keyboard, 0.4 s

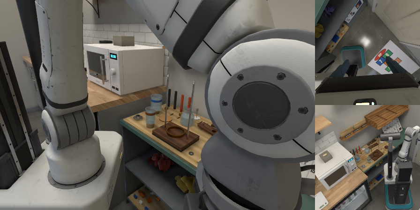R 77 254 101, 0 100 0, 3 0 -100, 110. Base. Camera 520, 1 40 92, 100 -4 0

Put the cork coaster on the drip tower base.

B 43 -1 15.6
